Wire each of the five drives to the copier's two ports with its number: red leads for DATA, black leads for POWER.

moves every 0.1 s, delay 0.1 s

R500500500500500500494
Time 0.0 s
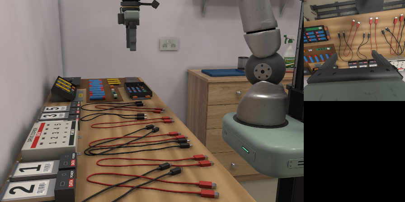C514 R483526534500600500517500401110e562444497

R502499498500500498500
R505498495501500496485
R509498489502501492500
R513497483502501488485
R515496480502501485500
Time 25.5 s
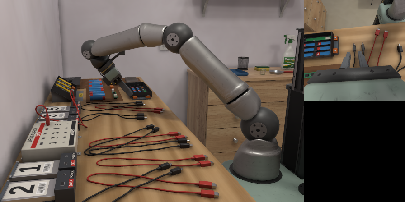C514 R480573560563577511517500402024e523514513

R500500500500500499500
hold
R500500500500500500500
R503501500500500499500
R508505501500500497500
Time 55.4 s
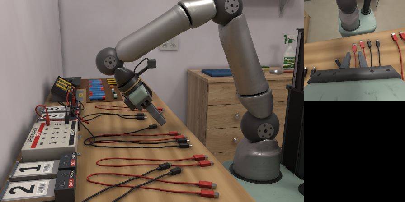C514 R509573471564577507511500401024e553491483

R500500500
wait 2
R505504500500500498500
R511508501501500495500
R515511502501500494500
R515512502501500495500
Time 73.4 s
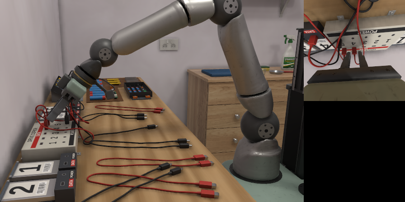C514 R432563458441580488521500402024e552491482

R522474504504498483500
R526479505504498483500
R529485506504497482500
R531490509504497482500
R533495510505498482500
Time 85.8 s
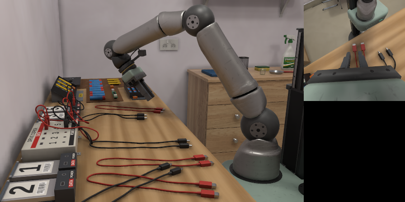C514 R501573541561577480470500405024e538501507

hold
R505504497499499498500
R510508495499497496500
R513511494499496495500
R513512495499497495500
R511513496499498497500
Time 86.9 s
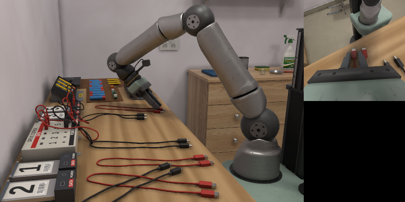C514 R509581538568571482475500403024e538500506

R500500500500500501476
hold
hold
hold
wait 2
R499492500501499502500
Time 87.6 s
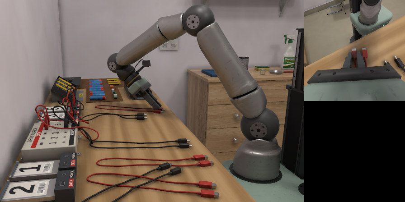C514 R509582538568571482475500403015e538500506

R496483498501498506500
R489478493502496512500
R481478489503495516500
R476480484504495517500
R474484483503496517500
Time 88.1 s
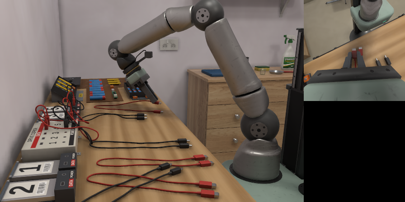C514 R502572535554584489481500402015e548494500

R473486482503495518500
R472486482502495518500
R471487481502495518500
R470489483502495518500
R471490484501495518500
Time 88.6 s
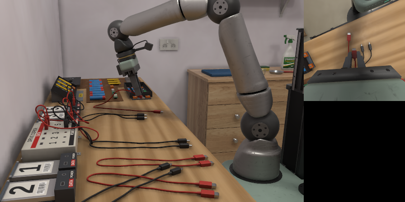C514 R487564525524597498491500400015e557490494

R470491485501495518500
R469493485501495518500
R468495486500495519500
R468496487500495519500
R468498488500495518500
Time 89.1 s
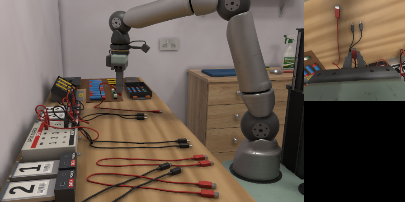C514 R471561517493600500499500400015e561488492

R466500489499495518500
R465501490498495518500
R465501491498495519500
R465503491498495519500
R466505491498495518500
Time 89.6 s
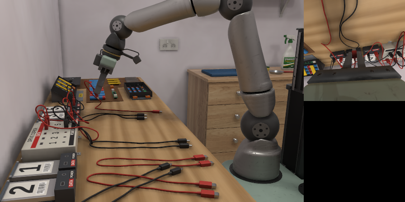C514 R452560511459591496509499400015e562488491

R468508491498495518500
R474511493498496516500
R481515496498496513500
R488515498498497509500
R494511500498499506500
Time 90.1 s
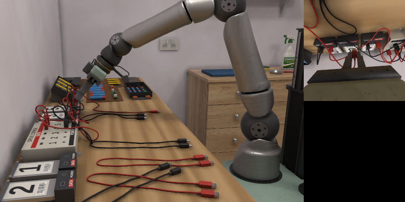C514 R437565507435575488518500402015e558489494

R498507500499499503500
hold
R500501499500500501500
hold
hold
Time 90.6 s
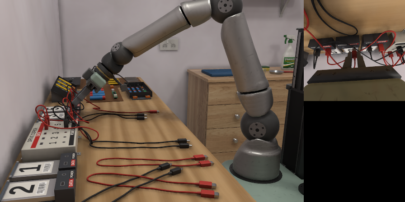C514 R435569507430570486519500402015e557490497

hold
R499500503
R497500505
R497502504
R499503502
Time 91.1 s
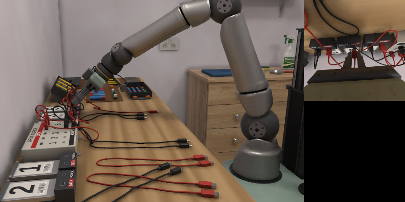C514 R434569508430570486519500402015e556490498

R502503498
R503502495
R503501496
R501501498
R500502500
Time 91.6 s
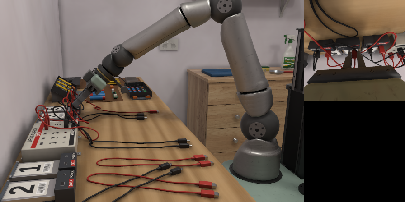C514 R435570507430570486519500402015e556490497

R500504500
R500506500
R500507500
R500507500500500499500
hold
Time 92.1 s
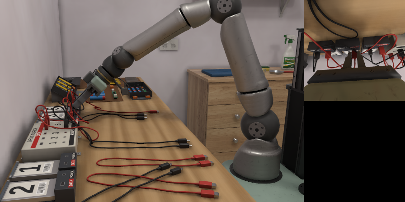C514 R435571507429569486519500402015e556490498

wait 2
R500509500500500498500
R499513500501500497500
R499516500
R499518500500500497500
R499515500500500497500
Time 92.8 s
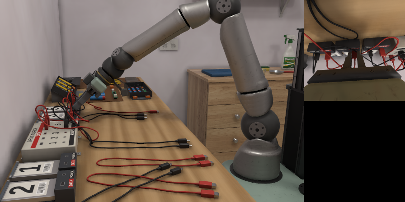C514 R435573507430570487519501402015e555491498

hold
R500510500500500497500
R500505500500500498500
R500501500
R500499500500499499500
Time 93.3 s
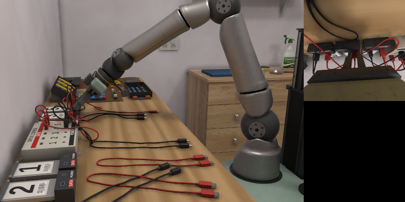C514 R435573507430570487519500402015e555491498

R500498500
hold
hold
R500498500500501500510
R500498500500501500509
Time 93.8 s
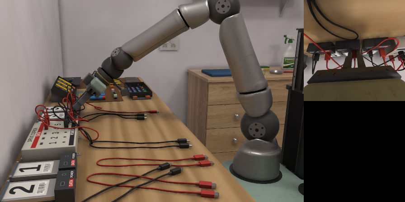C514 R435573507431571486520500402015e555491498

hold
hold
R502499500500500499500
R506495501500500496500
R511490502501500491500
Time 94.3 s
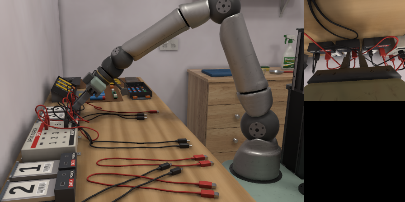C514 R436572507431571487519500402024e555490497

R517485503503500486500
R522483504503501483500
R524484506503502482500
R525486507504502482500
R526489508504501482500
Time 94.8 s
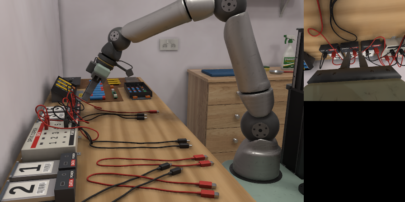C514 R447564509454588492517500401024e559489492

R527492509503501482500
R527494509503502482500
R527496509503502482500
R527498510502501481500
R527501511502501481500
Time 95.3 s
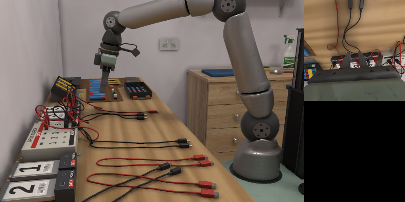C514 R462560514486599498514500401024e556490492

R527503512502501482500
R526504512502501482500
R525506513502501482500
R525508513502501482500
R525510513502501481500
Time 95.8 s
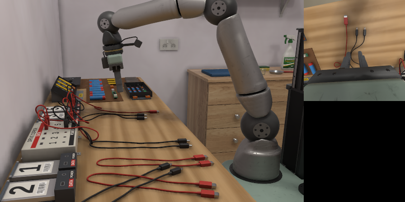C514 R475561520517599502512500401024e551492493

R524512513502501481500
R524513512502502482500
R523514510502502483500
R521517508502501483500
R517515506502501485500
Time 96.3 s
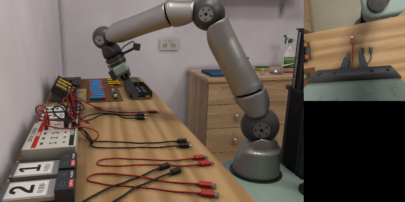C514 R490569528552585504509500400024e541497496

R512511505501501490500
R507507503500500494500
R504503501500500497500
R501501500
hold
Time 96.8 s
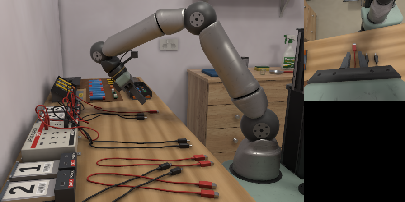C514 R494573529564577505508500400024e537499497

hold
R506504500500500498500
R512508501501501495500
R515511501501501494500
R515512501500501495500
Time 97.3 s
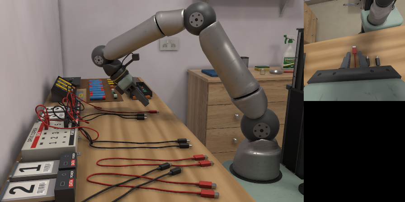C514 R498575530567574505507500400024e537499497

R512512501500501497500
R507512501
R504509500500500499500
R502505500
hold
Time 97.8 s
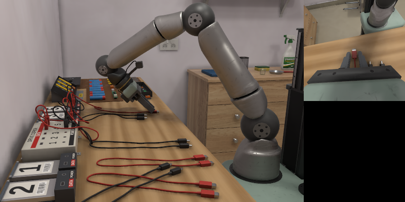C514 R503581530571570504506500400024e536499497

hold
R500500500500500500476
hold
hold
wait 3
R499492500500500502500
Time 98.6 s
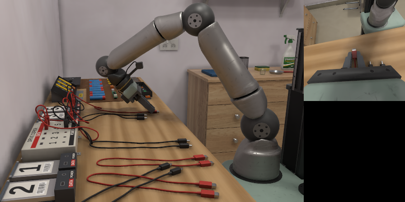C514 R503581530571570504506500400015e536500497

R497483497500499506500
R491477484500499511500
R484475469499499515500
R481478459498499517500
R480483455498499518500
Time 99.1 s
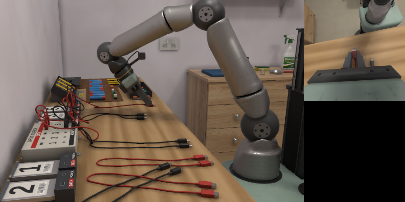C514 R498571521556583505508500400015e548493492

R479485454498498518500
R480485454498498518500
R479485454498499518500
R478485455498499518500
R476486456497499519500
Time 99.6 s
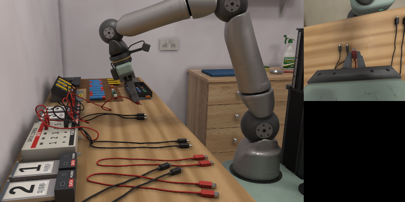C514 R487563498528596503510500401015e559489487

R475487457497498519500
R473488459497498518500
R470490460497498518500
R467491463497499519500
R465492465497499519500
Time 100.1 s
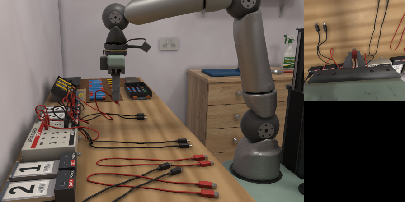C514 R473557474494600499513500401015e566487483

R462495469497498518500
R458497471498498518500
R455499474497499519500
R454502476497499519500
R455507479497498519500
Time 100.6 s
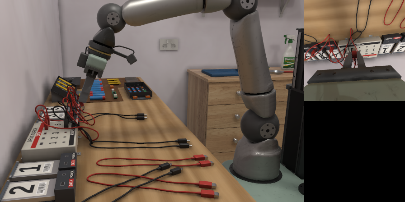C514 R451554457460592493516500401015e562488481

R459512481497498518500
R470520488497499516500
R481525493498499513500
R490523498499499509500
R495517500499499505500
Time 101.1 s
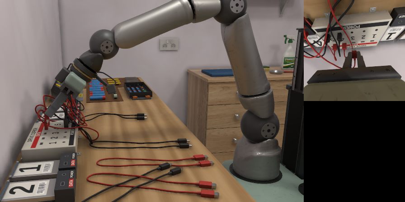C514 R432563448434574487519500402015e553491478

R498509501499500503500
R499505501
hold
hold
hold
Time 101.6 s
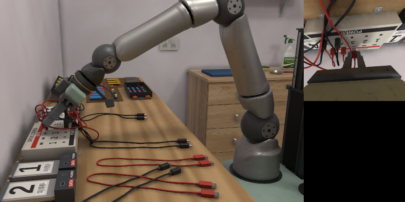C514 R431566448431571486519500402015e553491477

R501502501
R501504501
R500505500
R500507500
R500510500
